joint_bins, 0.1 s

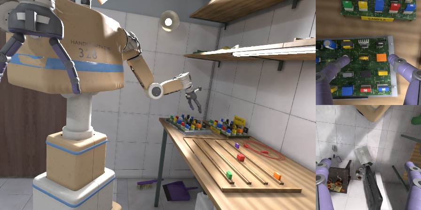R joints 150 59 -121 144 -81 34 129, 241 -342 1139, 0 0 -100, 76 64 0, 126, tips 0 -74 146, 0 74 147. L joints 24 18 46 88 48 -84 40, 343 695 946, 34 39 -85, 75 -66 0, 68, tips 0 43 146, 0 -42 147. Torso joints 591. Base. Camera 626 -602 1204, -39 90 -19, 90 42 11

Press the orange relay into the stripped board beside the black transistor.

128 128 128 128 128 128 128 255 128 128 128 128 128 128 123 135 131 133 129 117 126 141 128 128 128 128 128 128 128 128 128 128
